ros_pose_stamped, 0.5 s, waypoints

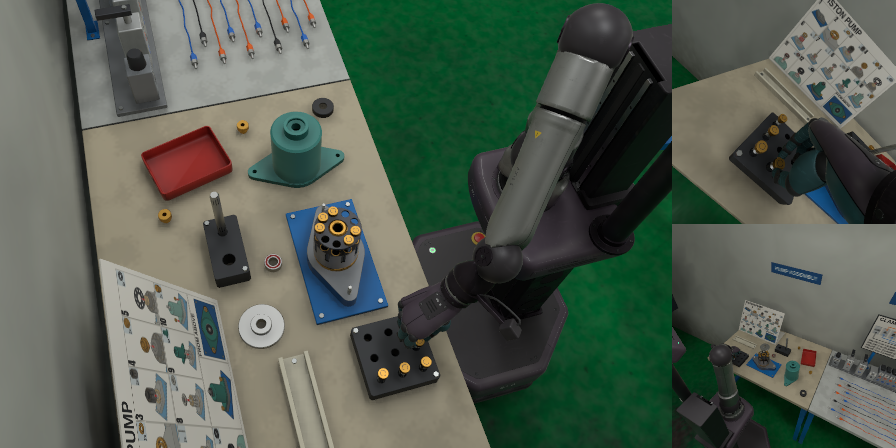R 393 263 919, 0 0 -100, 99 16 0, 6, tips 15 31 124, 16 59 125, 6 44 72, -10 40 63, -21 39 57. Base. Camera 686 576 2022, -17 -46 -87, -96 28 4
pose: {position: {x: 0.3925, y: 0.2627, z: 0.9191}, orientation: {x: -0.648, y: -0.761, z: 0.001, w: 0.002}}
gripper: {position: 0.0057}
thumb: {thumb_x: 0.0149, thumb_y: 0.0309, thumb_z: 0.1241}
index: {index_x: 0.0159, index_y: 0.0592, index_z: 0.1253}
middle: {middle_x: 0.0065, middle_y: 0.0440, middle_z: 0.0719}
ring: {ring_x: -0.0097, ring_y: 0.0401, ring_z: 0.0634}
little: {little_x: -0.0210, little_y: 0.0392, little_z: 0.0574}
base: {forward: 0.0000, left: 0.0000, turn_left: 0.000}

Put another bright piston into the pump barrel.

pose: {position: {x: 0.3930, y: 0.2621, z: 0.9586}, orientation: {x: -0.653, y: -0.758, z: -0.002, w: -0.002}}
gripper: {position: 0.0000}
thumb: {thumb_x: 0.0158, thumb_y: 0.0431, thumb_z: 0.1206}
index: {index_x: 0.0175, index_y: 0.0488, index_z: 0.1217}
middle: {middle_x: 0.0065, middle_y: 0.0441, middle_z: 0.0663}
ring: {ring_x: -0.0096, ring_y: 0.0400, ring_z: 0.0587}
little: {little_x: -0.0205, little_y: 0.0392, little_z: 0.0529}
base: {forward: 0.0002, left: 0.0005, turn_left: 0.000}
